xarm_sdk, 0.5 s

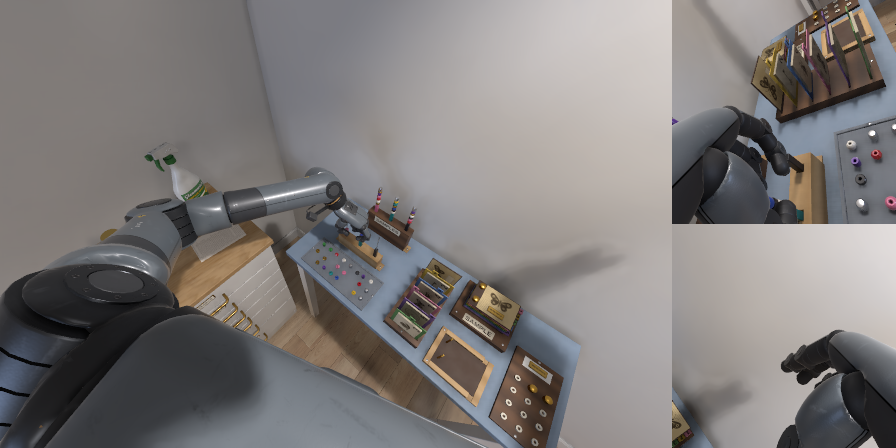R 421 -435 1375, 0 0 -100, 100 0 0, 96, tips 17 -13 122, 29 106 123, 6 107 125, -18 107 121. L 531 135 950, 1 0 -100, -10 99 0, 11, tips 17 -27 108, 26 -65 109, 6 -44 75, -13 -40 66. Base. Head 22 53. Camera 119 28 1573, 56 23 -80, 37 -93 0
right.set_servo_cartesian([421.0, -435.2, 1374.7, -180.0, 0.0, 90.1])
right.set_gripper_position(850)
right.move_thumb(16.8, -12.7, 121.9)
right.move_index(29.1, 106.0, 123.5)
right.move_middle(5.6, 107.0, 124.6)
right.move_ring(-18.0, 106.8, 121.1)
left.set_servo_cartesian([531.4, 135.5, 949.6, -179.8, 0.7, -174.0])
left.set_gripper_position(94)
left.move_thumb(16.9, -27.4, 107.9)
left.move_index(25.6, -65.3, 109.0)
left.move_middle(5.6, -43.7, 74.7)
left.move_ring(-13.1, -40.4, 66.4)
base.move(0.0, 0.0, 0.0)
head.move(21.9, 52.9)

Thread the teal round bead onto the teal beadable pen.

right.set_servo_cartesian([421.5, -435.7, 1374.4, -179.9, 0.0, 90.1])
left.set_servo_cartesian([483.2, 157.9, 919.2, -180.0, 0.6, -194.5])
left.move_thumb(16.9, -26.9, 107.9)
left.move_index(25.8, -65.3, 108.9)
left.move_middle(5.6, -43.7, 74.8)
left.move_ring(-13.2, -40.4, 66.6)
